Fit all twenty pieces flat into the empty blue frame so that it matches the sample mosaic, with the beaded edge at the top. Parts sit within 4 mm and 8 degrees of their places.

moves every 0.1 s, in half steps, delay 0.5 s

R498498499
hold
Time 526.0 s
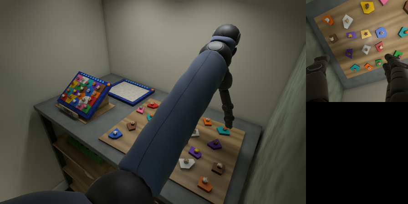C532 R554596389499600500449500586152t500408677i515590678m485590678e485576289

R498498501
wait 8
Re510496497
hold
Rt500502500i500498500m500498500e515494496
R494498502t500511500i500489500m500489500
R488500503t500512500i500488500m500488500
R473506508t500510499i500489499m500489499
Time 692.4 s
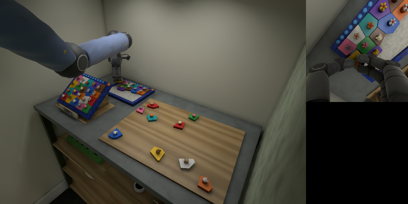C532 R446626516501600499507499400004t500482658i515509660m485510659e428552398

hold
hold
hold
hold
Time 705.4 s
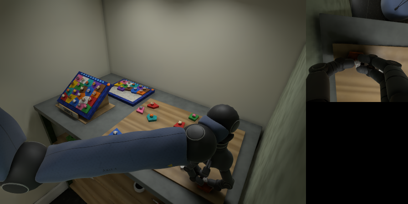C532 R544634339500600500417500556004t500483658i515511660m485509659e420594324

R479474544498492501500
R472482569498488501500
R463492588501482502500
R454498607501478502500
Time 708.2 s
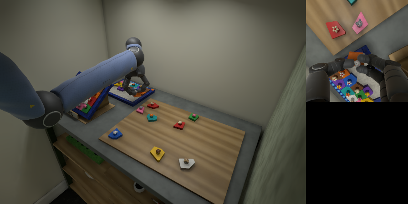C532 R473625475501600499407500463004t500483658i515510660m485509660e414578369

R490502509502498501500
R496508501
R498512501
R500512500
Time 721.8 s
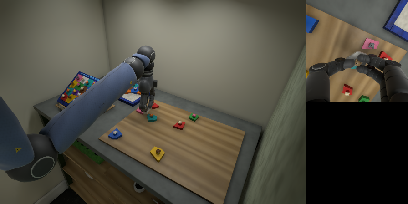C532 R491624437500600498539501592004t500483659i515510660m485509660e425591333

R452496591502572499500
R462498571502560499500
R472500554502544501500
R480500533504528501500
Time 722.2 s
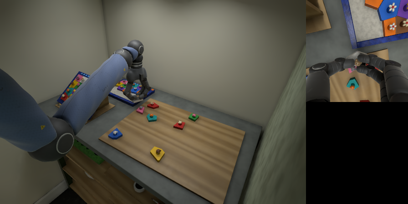C532 R478625461501600499587500548004t500483659i515510660m485509660e430585347

R488500516502514499500
R493504506502506499500
R497510503
R498514501
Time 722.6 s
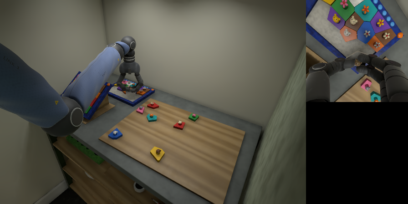C532 R469625479500600499600500500004t500483659i515510660m485509660e431579361

R499510498
R498506499
hold
hold
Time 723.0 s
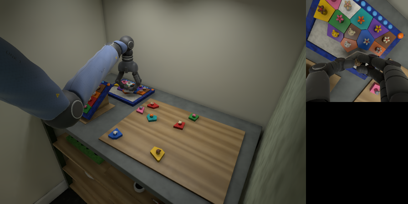C532 R467627483500600500599500490004t500483659i515510660m485509660e429578363

R499496498
hold
hold
hold
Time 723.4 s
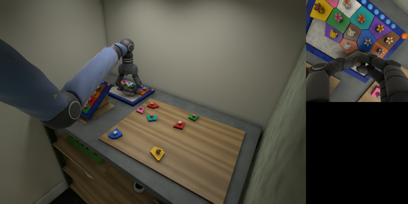C532 R467630483500600500599500490004t500483659i515510660m485509660e428579363

R500498500499506498500
R502500501499510498500
R501502502
R498506501500502500500
R498506499
R498504499
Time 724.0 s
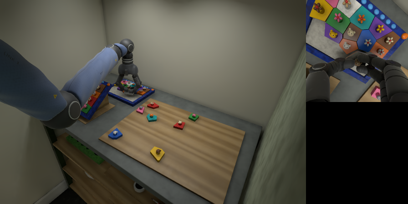C532 R467630483500600500599500488004t500483659i515510660m485509660e428578363

R498504499500500500500
R498504499i500496497
R498502501
R498502501
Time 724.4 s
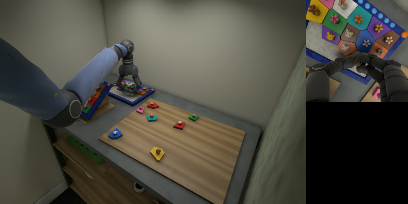C532 R467632484500600500599500485004t500483659i515510660m485509660e428578364

R498500501
R498500501
hold
R498496499
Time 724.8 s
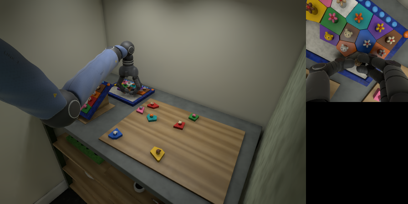C532 R467633484500600500599500485004t500483659i515510660m485509660e427578364

hold
hold
hold
Rt500502499i500498499
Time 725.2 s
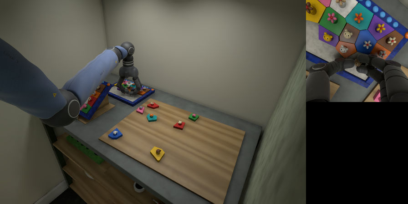C532 R468634484500600500599500485004t500483659i515510660m485509660e427578364

R498494499t500499500i500499500m500499500
Rt500498500i500502500m500502500
Rt500497500i500503500m500503500
Rt500496500i500504500m500505500
Ri500504500
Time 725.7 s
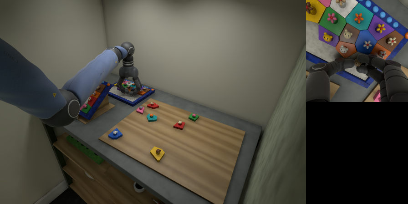C532 R468634484500600500599500485004t500483659i515510659m485509660e427578364

Rt500501500i500504500m500506500
Ri500503500m500504500
hold
hold
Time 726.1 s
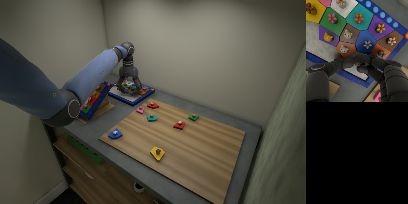C532 R467634484500600500599500485008t500480659i515512660m485511660e427578364

Ri500501500
hold
R498490499
R498484499
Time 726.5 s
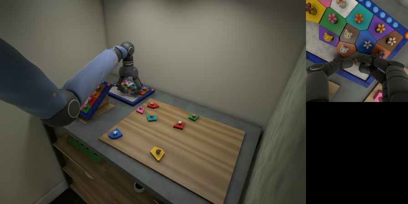C532 R467634484500600500599500485013t500481659i515516660m485517660e427578364

R499474496
R502466491
R509464481500496500500
R518470468500494500500
R525480449498490501500
R536490431498486501500
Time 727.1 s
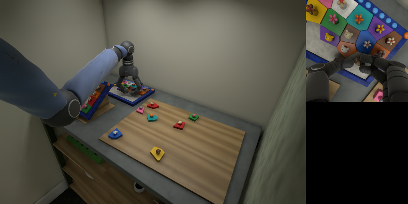C532 R467632484500600500599500485014t500481659i515517660m485517660e428578364

R545496412501484502500
R550498400501480502500
R552498393498480501500
R552498391498480499500
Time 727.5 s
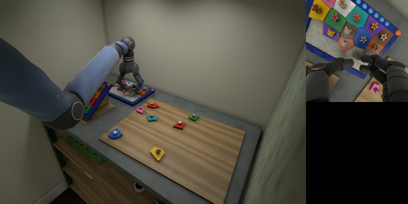C532 R471625478501600500599499490014t500481659i515517660m485517660e433580358

R548498392498478499500
R543498392498478501500
R541498390498480501500
R539500389498480499500
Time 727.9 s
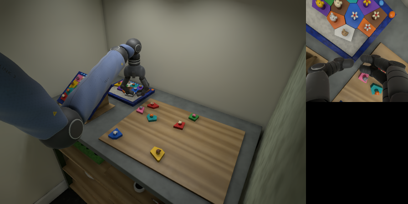C532 R480625460500600501600500502014t500481659i515517660m485517660e435586341

R534500386498478499500
R531498385498478501500
R527498384498480501500
R522500383498480499500
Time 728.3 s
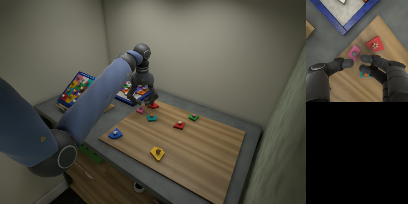C532 R491625436500600500598500518014t500481659i515517660m485517660e433591324

R520500384498480499500
R520498382498480499500
R516500389500480500500
R513504400500482500500
